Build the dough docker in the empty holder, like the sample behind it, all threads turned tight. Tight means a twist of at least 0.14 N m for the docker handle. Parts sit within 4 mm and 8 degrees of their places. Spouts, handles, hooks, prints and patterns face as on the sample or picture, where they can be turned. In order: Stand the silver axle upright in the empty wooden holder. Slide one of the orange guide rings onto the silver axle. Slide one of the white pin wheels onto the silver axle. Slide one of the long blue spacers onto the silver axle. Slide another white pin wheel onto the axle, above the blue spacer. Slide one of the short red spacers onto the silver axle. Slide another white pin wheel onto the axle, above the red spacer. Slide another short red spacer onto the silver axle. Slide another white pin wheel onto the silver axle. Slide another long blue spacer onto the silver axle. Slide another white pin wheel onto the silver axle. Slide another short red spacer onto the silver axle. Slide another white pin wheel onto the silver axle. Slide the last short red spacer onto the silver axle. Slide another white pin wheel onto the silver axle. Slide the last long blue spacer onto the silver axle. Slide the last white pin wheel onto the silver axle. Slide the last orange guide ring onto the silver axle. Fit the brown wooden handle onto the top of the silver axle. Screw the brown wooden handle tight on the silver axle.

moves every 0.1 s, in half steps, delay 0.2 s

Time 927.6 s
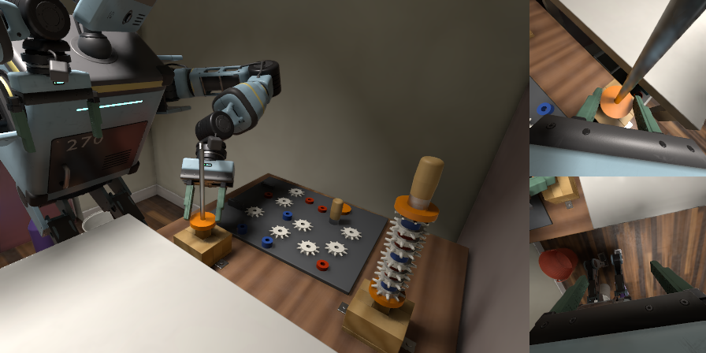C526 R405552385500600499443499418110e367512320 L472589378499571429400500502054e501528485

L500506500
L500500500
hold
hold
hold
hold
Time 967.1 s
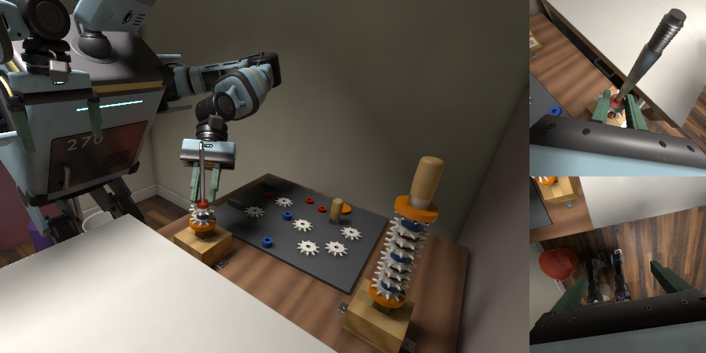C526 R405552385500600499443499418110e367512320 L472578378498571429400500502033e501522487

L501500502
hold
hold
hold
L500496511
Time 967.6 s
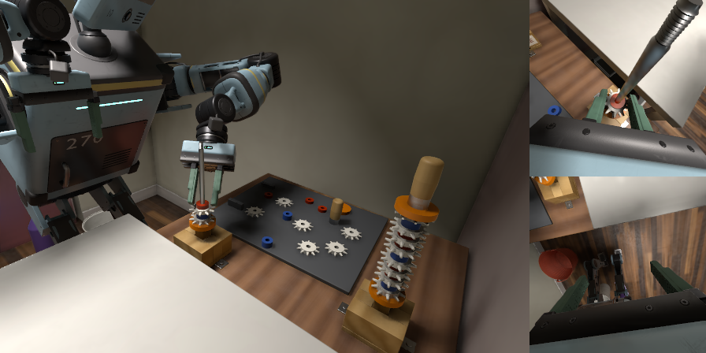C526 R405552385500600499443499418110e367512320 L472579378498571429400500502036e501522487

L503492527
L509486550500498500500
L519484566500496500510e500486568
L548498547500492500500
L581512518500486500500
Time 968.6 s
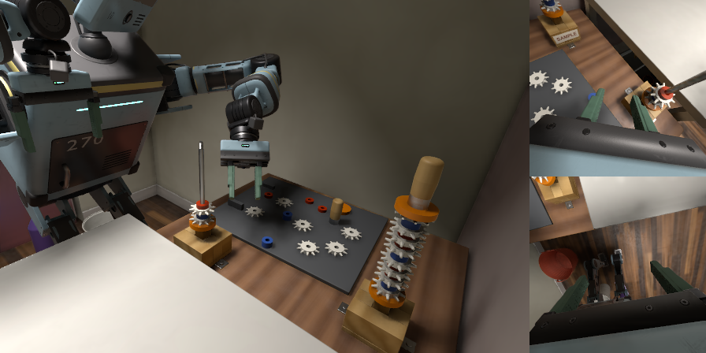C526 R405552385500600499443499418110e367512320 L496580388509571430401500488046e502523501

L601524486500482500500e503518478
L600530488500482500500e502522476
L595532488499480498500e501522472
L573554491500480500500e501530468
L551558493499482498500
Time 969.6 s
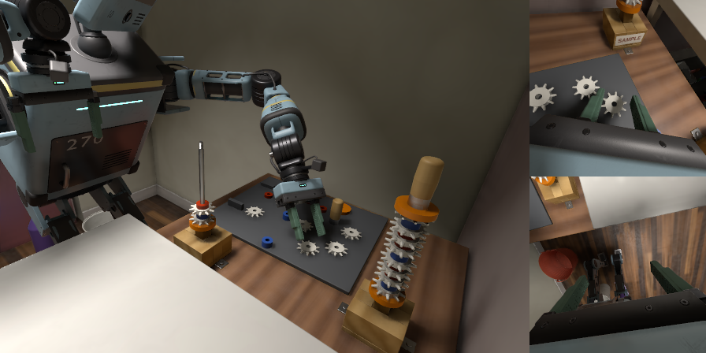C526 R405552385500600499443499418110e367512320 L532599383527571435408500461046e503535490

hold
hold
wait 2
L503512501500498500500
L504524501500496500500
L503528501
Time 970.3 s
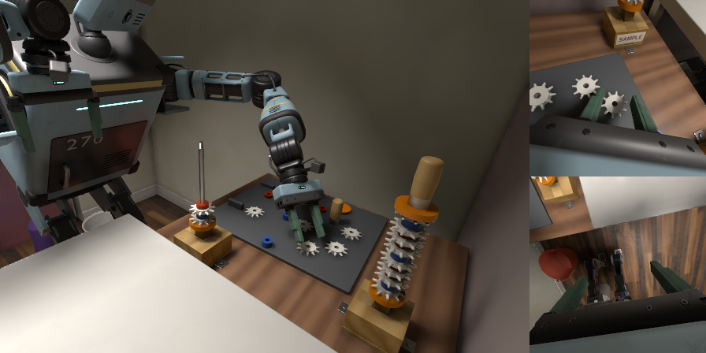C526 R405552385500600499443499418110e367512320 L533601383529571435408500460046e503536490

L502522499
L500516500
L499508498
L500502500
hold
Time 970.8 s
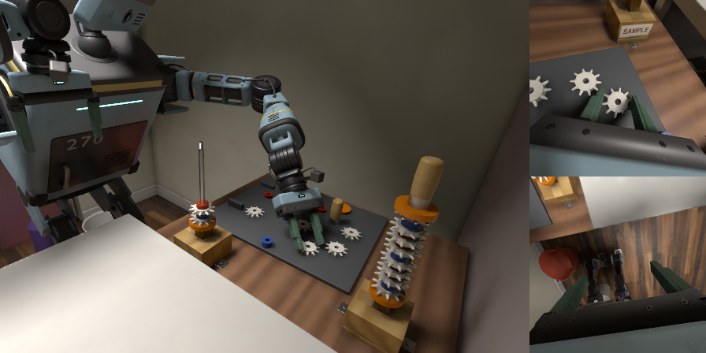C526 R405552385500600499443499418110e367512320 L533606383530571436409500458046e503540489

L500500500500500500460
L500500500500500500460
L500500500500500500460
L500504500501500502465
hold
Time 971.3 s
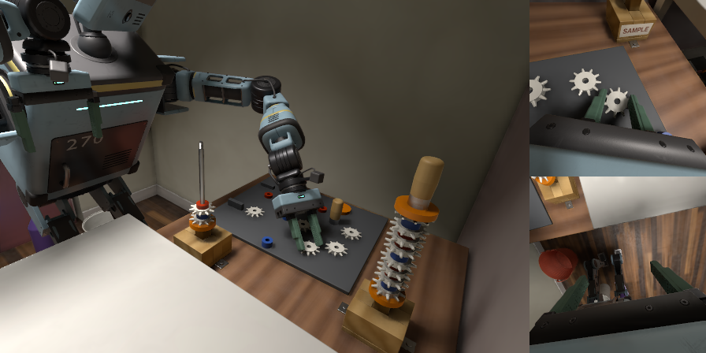C526 R405552385500600499443499418110e367512320 L533607383530571436409500458039e503540489

hold
L500490500
L497474499500504500500
L491442499500508500500e500464513
L480422498500510500500e499450515
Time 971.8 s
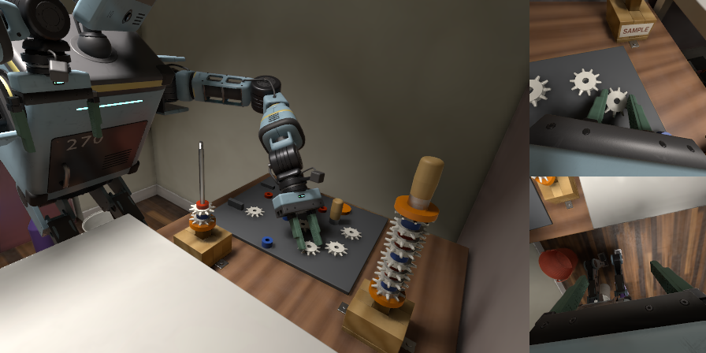C526 R405552385500600499443499418110e367512320 L533606383529571436409500458034e503539489

L465410497500512500500e498446518
Re500500500 L449412494500514500500e496450518
L440412493500514500500e495454515
L437414495500514500500e493454515
L437416495500514500500e491456512
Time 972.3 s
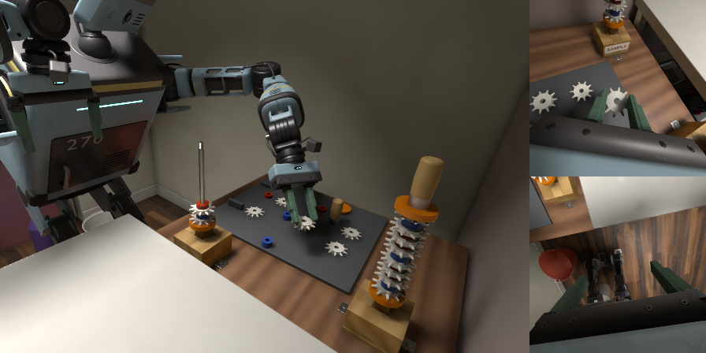C526 R405552385500600499443499418110e367512320 L526586382523571433406500467034e503528493

L437414495500514500500e490458508
L439416494501514502500e489460506
L439416494501514502500e488460502
L436414493500514500500
L434416493500514500500
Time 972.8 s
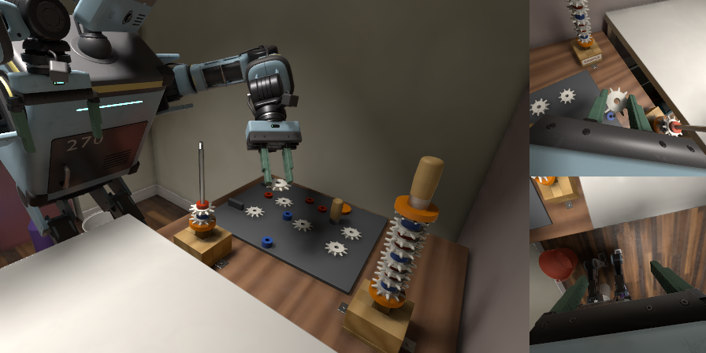C526 R405552385500600499443499418110e367512320 L509563381515571431402500479034e500516496

L432420492500514500500
L428428493500514500500
L414446492500516500500
L406468492500516500500
L419492492500512500500
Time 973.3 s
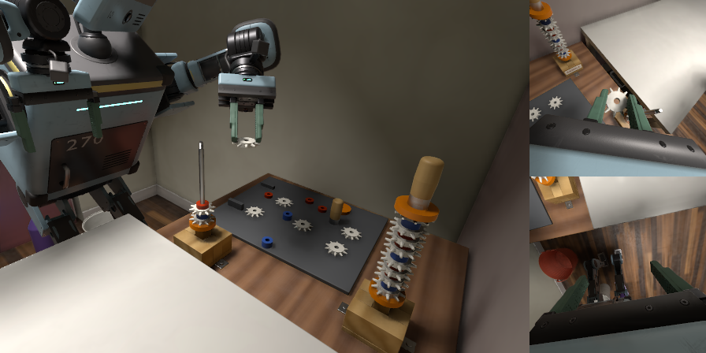C526 R405552385500600499443499418110e367512320 L493543380507571430400500491034e497506495

L439504494500508500500e500504483
L467512497
L489514498
L497512499
L498508501
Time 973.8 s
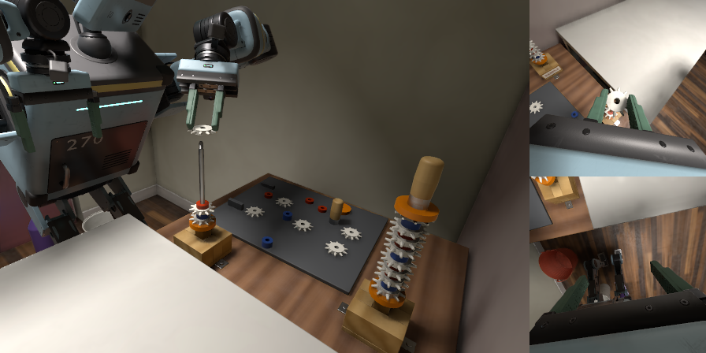C526 R405552385500600499443499418110e367512320 L473539378499571429400500501034e495504491

hold
L500502500
hold
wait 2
L500504500
L501508497
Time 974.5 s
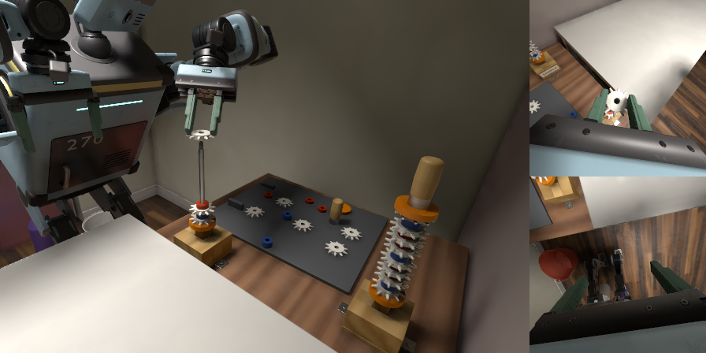C526 R405552385500600499443499418110e367512320 L472540378499571429400500502034e496505491

L501514497
L499516498
L500518500
L500522500
L500528500
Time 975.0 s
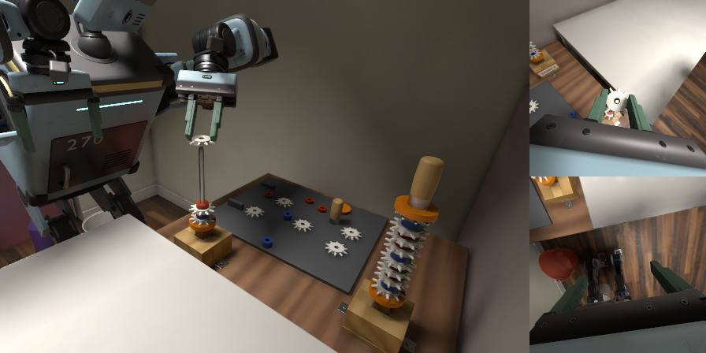C526 R405552385500600499443499418110e367512320 L472544378499571429400500502034e496506490

L500538500
L500554500
L500570500e509524495
L502580499e510530492
L500580500e510534492
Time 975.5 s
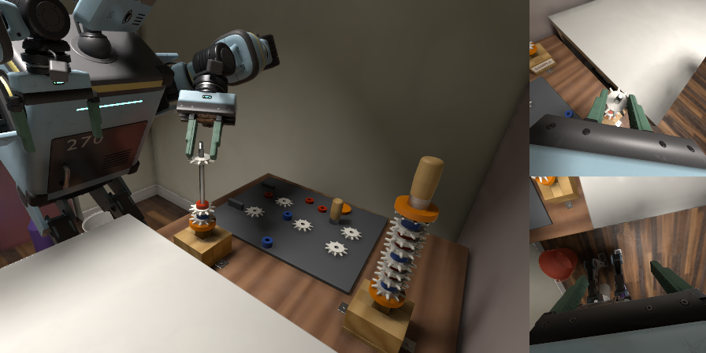C526 R405552385500600499443499418110e367512320 L472554378499571429400500502034e498510490

L500574500
L500564500
L500544500
L500526500500500500526
L500512500
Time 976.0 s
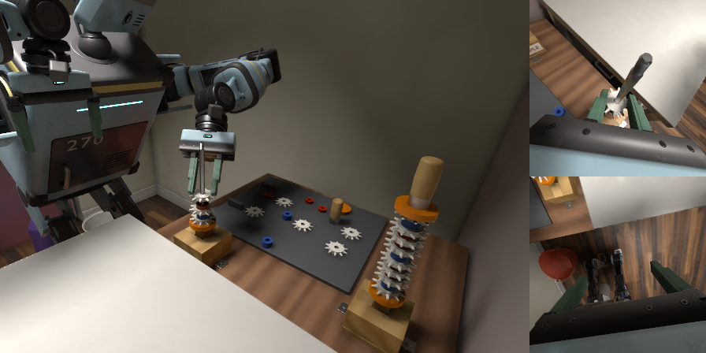C526 R405552385500600499443499418110e367512320 L472574378499571429400500502034e500519488

hold
hold
hold
hold
L500496513
L502492529
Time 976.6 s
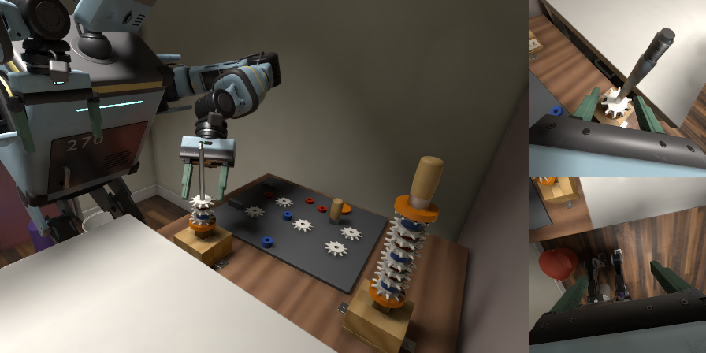C526 R405552385500600499443499418110e367512320 L472576378499571429400500502060e501521487

L506486553e504490554
L513484574500498500476e502484578
L538494578500494500500e501498589
L562508574501490502500e499514587
L578518566501488502500e495518584
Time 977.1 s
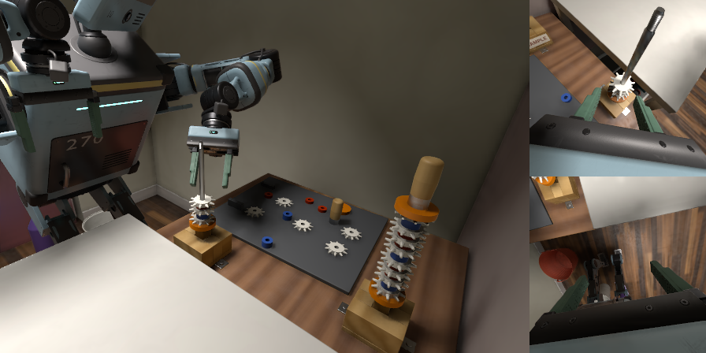C526 R405552385500600499443499418110e367512320 L474573388499571429400500501058e501519498

L585522561500486500500e492522575
L586522559500484500500e490520567
L586522559500486500500e487518566
L586524559502486499500e486520558
L586524559502486499500e485518554
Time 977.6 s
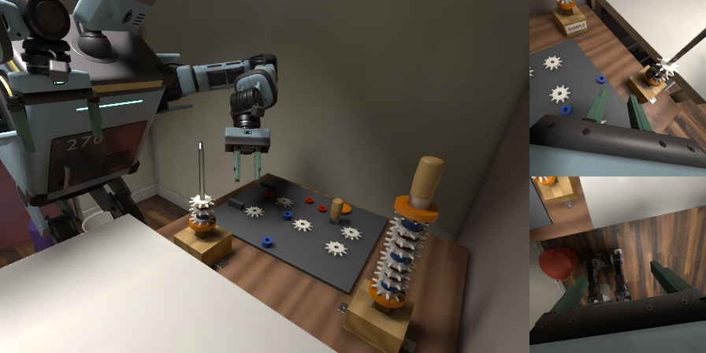C526 R405552385500600499443499418110e367512320 L496578407508571430401500488036e500524520

L584522560500486500500e484518550
L586520559500484500500e484520546
L586522559500484500500e485516537
L586524557500486500500e487514530
L584524558499486498500e488516527
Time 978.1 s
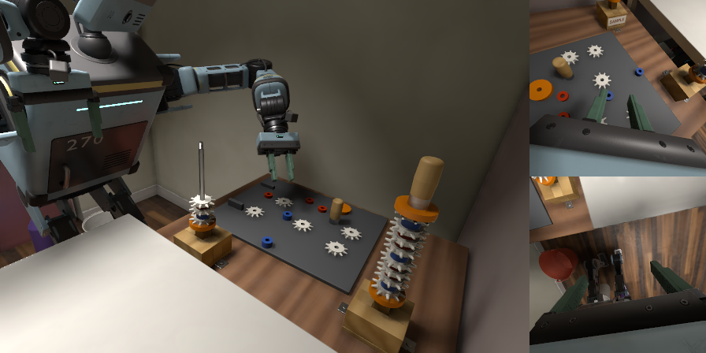C526 R405552385500600499443499418110e367512320 L519584423517571432403500475036e496529534

L581532556500484500500e490516520
L565546545500484500500
L545560533502486499500
L525550517502490499500
L508532506500494500500
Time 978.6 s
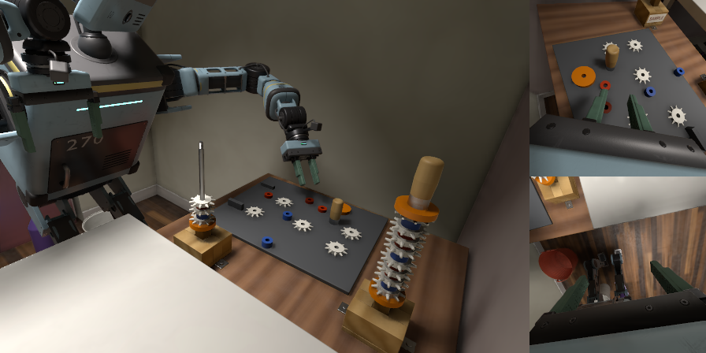C526 R405552385500600499443499418110e367512320 L540594437526571434407499462036e494534540

L502516499
L500510500
L500506500
hold
hold
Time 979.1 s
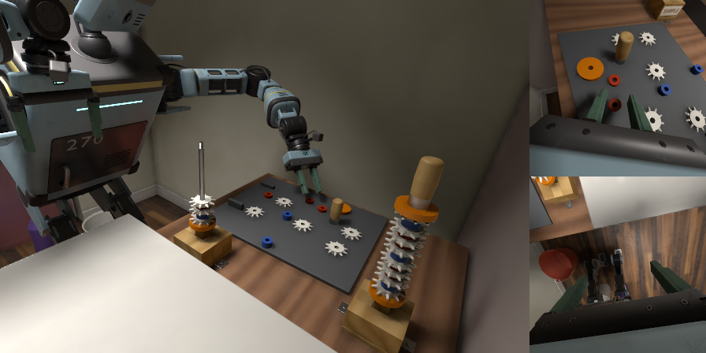C526 R405552385500600499443499418110e367512320 L542600438529571436409500459036e494536539

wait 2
L500512500
L499524503
L499526504
L501522502
L502514499
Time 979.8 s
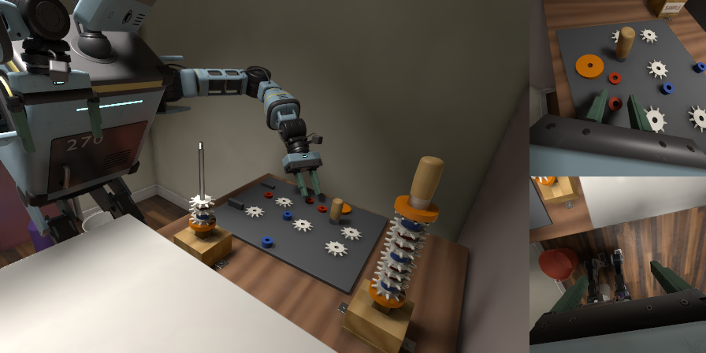C526 R405552385500600499443499418110e367512320 L542603438529571436409500459036e495537539

L500508500
L501504502
hold
hold
L500500500500498500464
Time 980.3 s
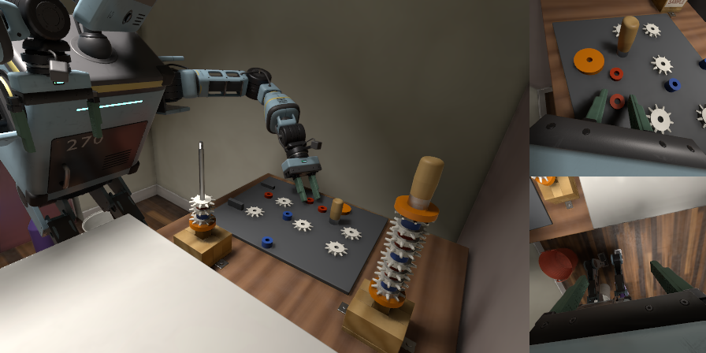C526 R405552385500600499443499418110e367512320 L542607438529571436409500459036e495539539

hold
hold
hold
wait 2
L500484500500502500500
L497466497500504500500e498484505
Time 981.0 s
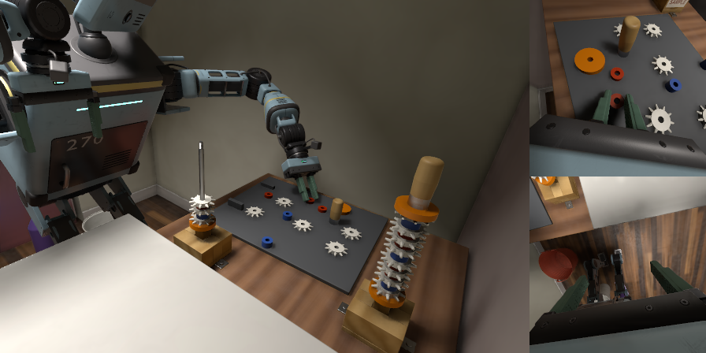C526 R405552385500600499443499418110e367512320 L542607438529571436409500458024e495539539

L485440488500508500500e496478506
L472420476500512500500e496474506
Re498496501 L456414460500512500500e499470496
L442422448500512500500e505468483
L435428442500512500500
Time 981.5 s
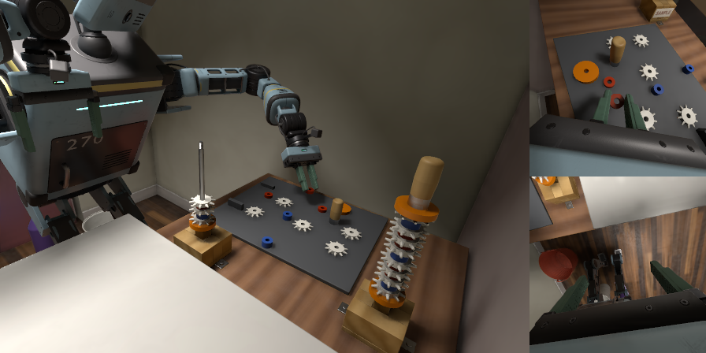C526 R405552385500600499443499418110e367512320 L539595436526571434407500463024e494535540

L435430440500512500500
L432432439500512500500
L432430439500512500500
L433430441500512500500e508456457
L433430441500514500500
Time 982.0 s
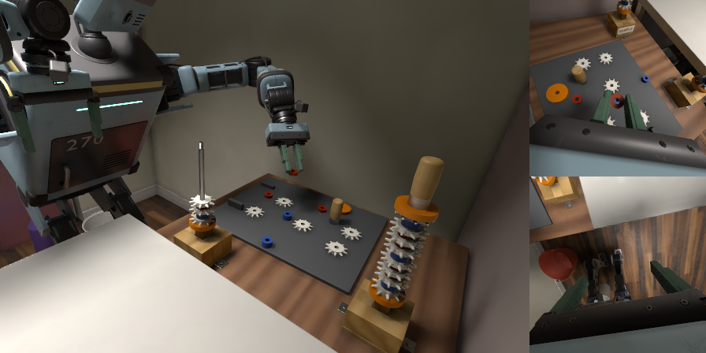C526 R405552385500600499443499418110e367512320 L524577423520571432404500472024e496526534

L432430439500514500500
L433432441500512500500
L433430441498512501500
L433430441498512501500
L432432439500512500500e501470436
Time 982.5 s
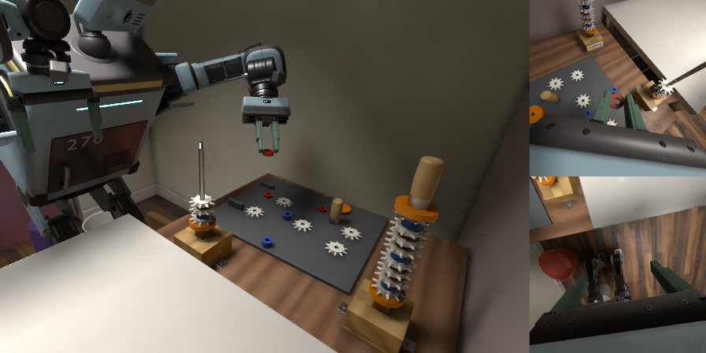C526 R405552385500600499443499418110e367512320 L504556405511571430401501485024e498515521

L429438436500512500500
L426454433500512500500
L423470431500512500500
L432488439500510500500
L447502453498508501500e490486448
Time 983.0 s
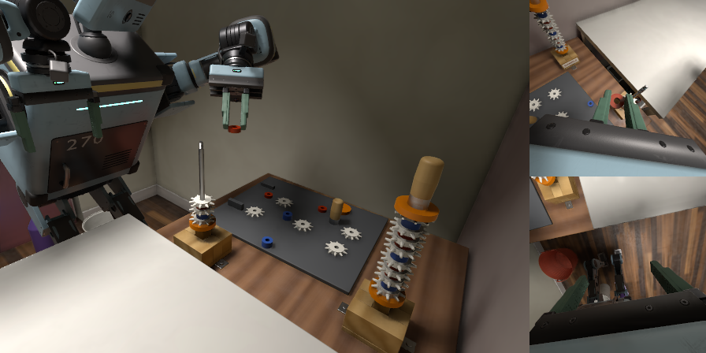C526 R405552385500600499443499418110e367512320 L487541391504571430400500494024e497506503

L469512473
L488514489
L497512499
L500508500
hold
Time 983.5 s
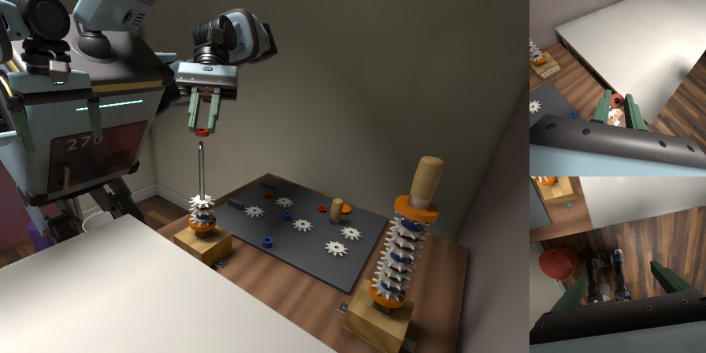C526 R405552385500600499443499418110e367512320 L472540378499571429400500501024e495503492

L500502500
hold
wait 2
L499504498
L499510496
L497516497
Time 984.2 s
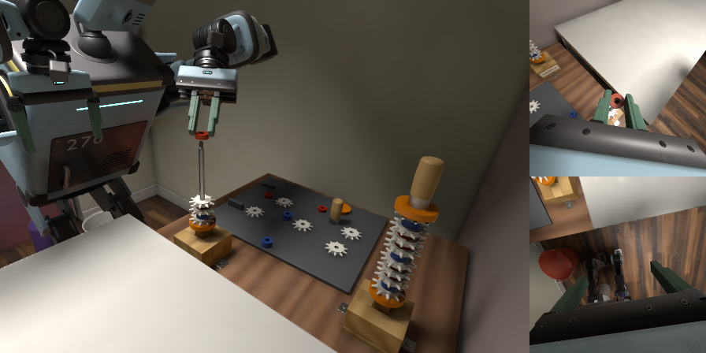C526 R405552385500600499443499418110e367512320 L472541378499570429400500501024e495504491

L497520499
L500522500
L500526500
L502540499
L500558500e507518495
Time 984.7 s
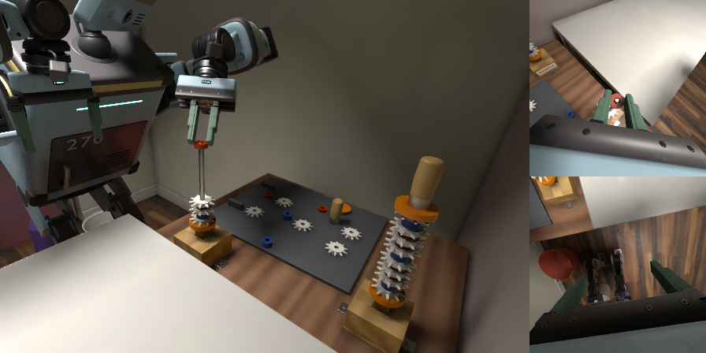C526 R405552385500600499443499418110e367512320 L472546378499571429400500501024e496505491

L500576500e510528492
L500582500e511534490
L500582500e511536490
L500572500e509532490
L500552500e508530493
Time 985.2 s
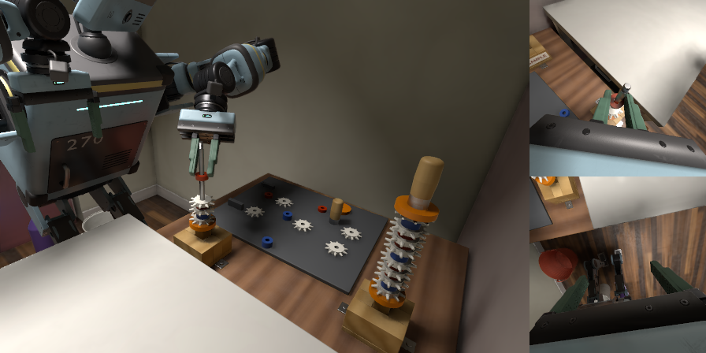C526 R405552385500600499443499418110e367512320 L472564378499570429400500501024e498512489

L500532500500500500512e505518496
L501514502e501508497
hold
hold
hold
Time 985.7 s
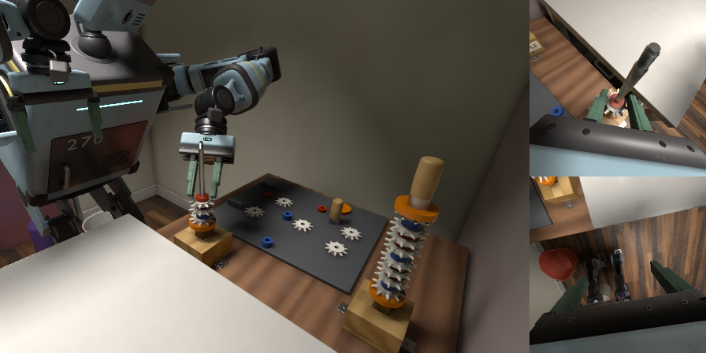C526 R405552385500600499443499418110e367512320 L472574378499570429400500502036e500518487

hold
L502496512
L502492529
L508486554
L521486571500500500510
L548502566500498500500e502504578
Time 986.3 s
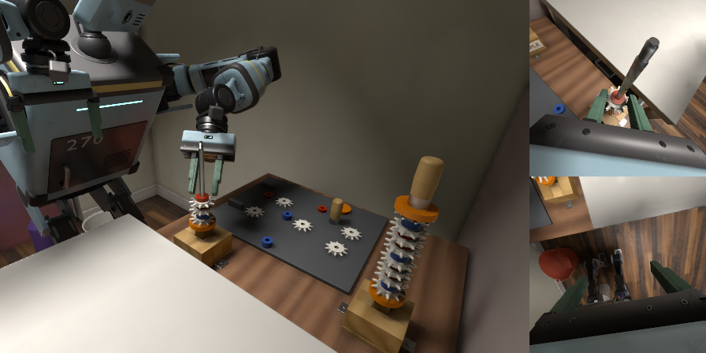C526 R405552385500600499443499418110e367512320 L472573381499570429400500502036e500518490

L576520548502494499500e501510563
L594530533502492499500e502522548
L598534525501494502500e502526537
L600534525500494500500e501522534
L600532525500492500500
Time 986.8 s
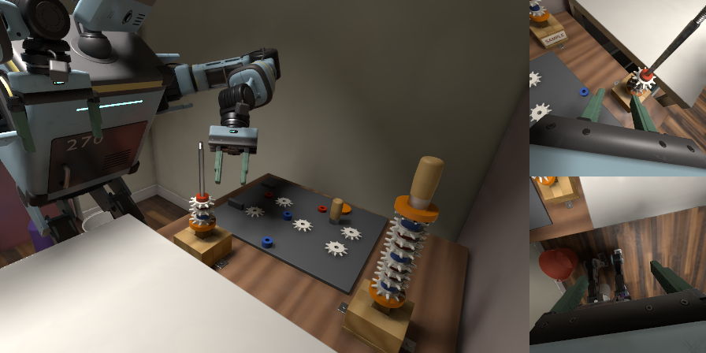C526 R405552385500600499443499418110e367512320 L485574394501571429400501499046e501520508

L598534525500492500500
L600534525500494500500
L599534523500494500500
L595540522499492498500
L574554519499492498500
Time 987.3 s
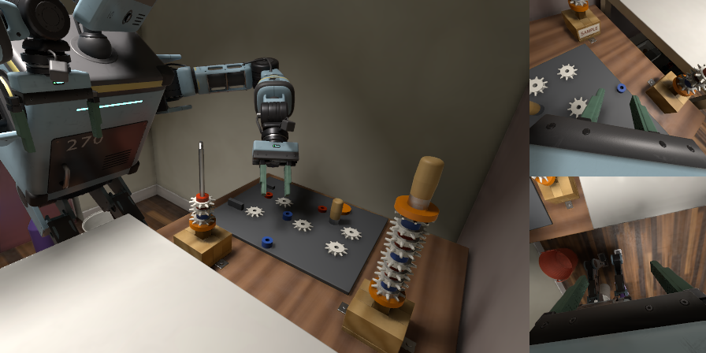C526 R405552385500600499443499418110e367512320 L511583401505571430400500493046e502528515

L551564514500494500500e504532492
L526554508500496500500
L509534501
L502516499500498500500
L500510500500498500500
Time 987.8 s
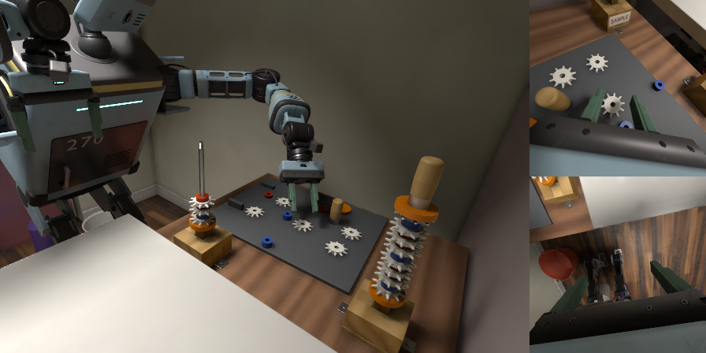C526 R405552385500600499443499418110e367512320 L531598405509571430401500487046e503537514

hold
L500502500
hold
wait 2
L502514499500498500500
L504526499500496500500
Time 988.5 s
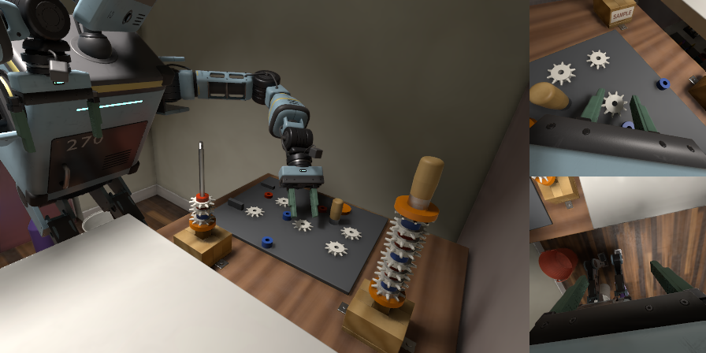C526 R405552385500600499443499418110e367512320 L532601405510571430401500486046e503538514

L504528501
L503522501
L500516500
L499508498
hold
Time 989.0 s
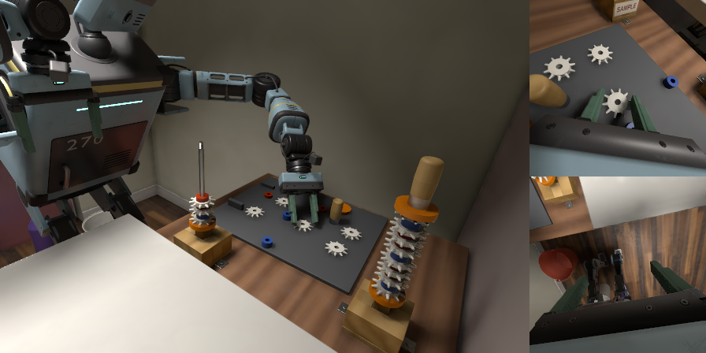C526 R405552385500600499443499418110e367512320 L532606405511571430401500484046e503540513

hold
L500500500500500500460
L500500500500500500460
L500502500500500500463
hold
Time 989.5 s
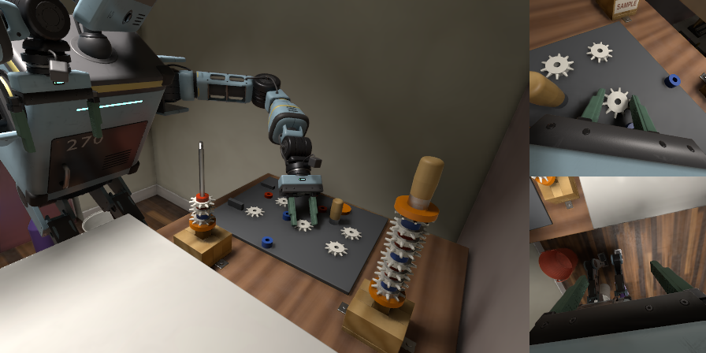C526 R405552385500600499443499418110e367512320 L532607405511570430401500484037e503541512

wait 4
L500490500
L497472499
L490440495500504500500
L478418491e497460510
L462410483500506500500e497450503
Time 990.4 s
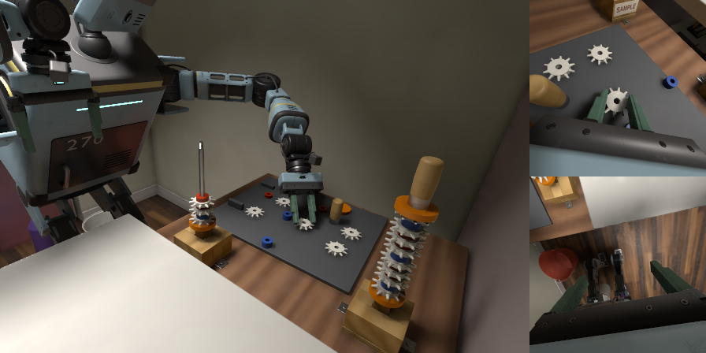C526 R405552385500600499443499418110e367512320 L532605405511570430401500484034e503539513

L450412477500506500500
L441414472500506500500
L439416470500506500500
L437416471500506500500
L437416471500506500500e492452484
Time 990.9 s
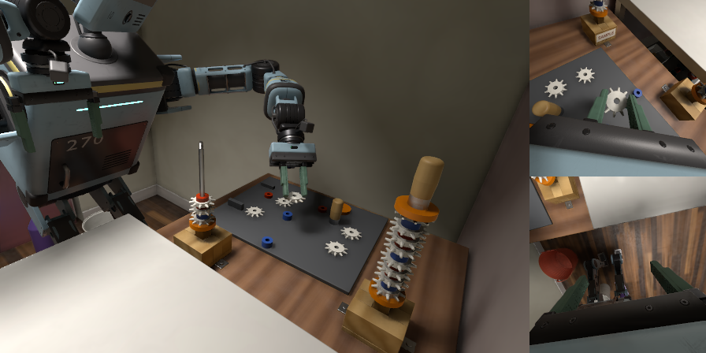C526 R405552385500600499443499418110e367512320 L521581400508570429401500489034e502527514

L437416471500506500500e490448478
L436416469501506502500e489450474
L437418471501506502500
L437418471500506500500
L434420470500506500500
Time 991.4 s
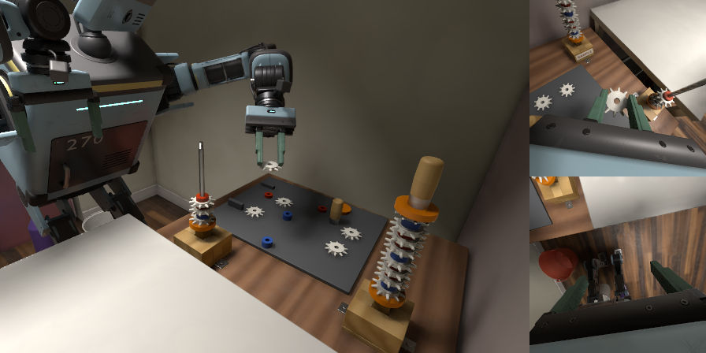C526 R405552385500600499443499418110e367512320 L505558393504571429400500494034e500515509

L429428466500506500500
L418448461500506500500e491476455
L414468460500506500500e491482450
L426490464e496496453
L444502473500504500500e499504462
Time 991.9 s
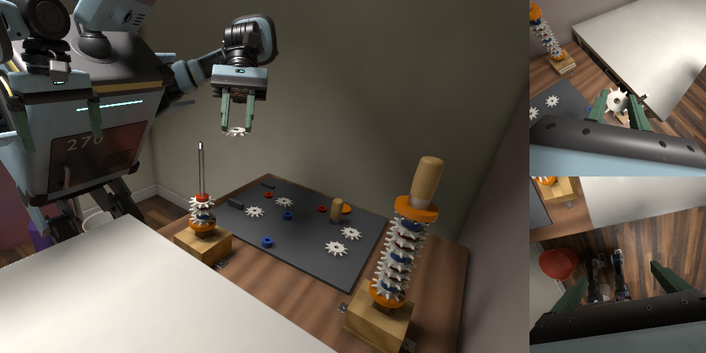C526 R405552385500600499443499418110e367512320 L488540385501571429400500499034e496504500

L468512486e501506478
L487512494e501504491
L497512499
L499508498
L500504500
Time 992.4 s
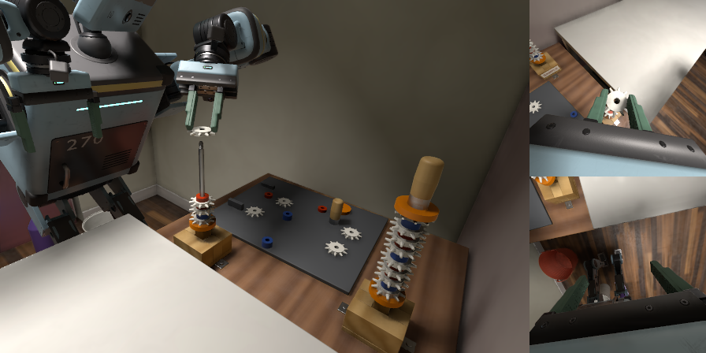C526 R405552385500600499443499418110e367512320 L473539378499571430400500502034e495504491

L500502500
hold
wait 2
L499504498
L499510498
L499516498
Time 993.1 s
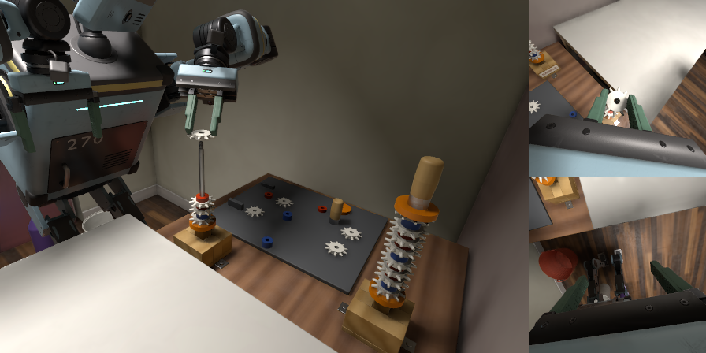C526 R405552385500600499443499418110e367512320 L472541378499571430400500502034e496505491

L499518498
L497520499
L498524501
L500536500
L502550499
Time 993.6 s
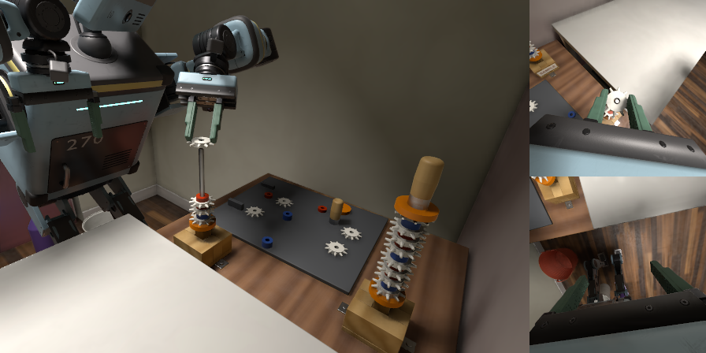C526 R405552385500600499443499418110e367512320 L472545378499571430400500502034e496506490

L502566499
L500578500e511532494
L500580500e510532492
L500572500e507528489
L500552500
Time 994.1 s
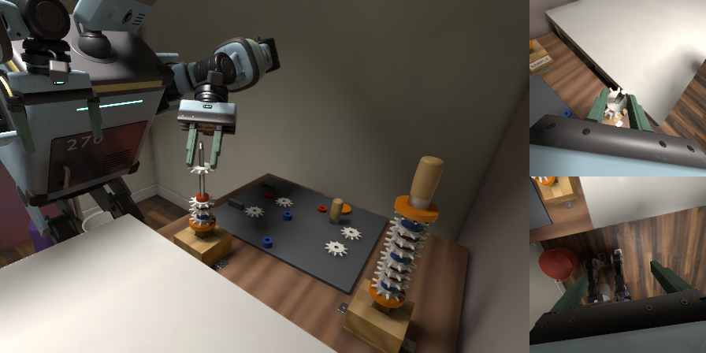C526 R405552385500600499443499418110e367512320 L472559378498571429400500502034e499513489

L500532500500500500526
L501512502
hold
L500500500
hold
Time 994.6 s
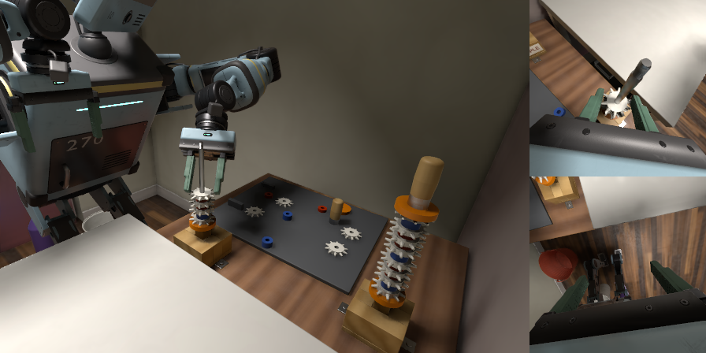C526 R405552385500600499443499418110e367512320 L472572378498571429400500502056e500518488

hold
L499496515
L503490533
L517486555500496500500
L536490566500492500476e503494575
L570508541500484500500
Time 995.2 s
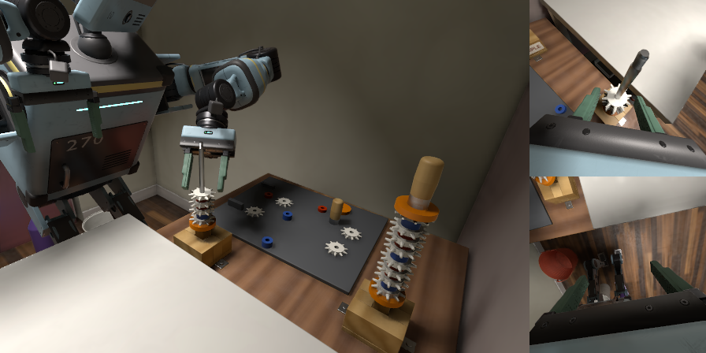C526 R405552385500600499443499418110e367512320 L472571381499571429400500502060e500518491

L597526504500480500500
L611536485500476500500e506522498
L610540483500476500500
L592556485500480500500
L572576488500484500500
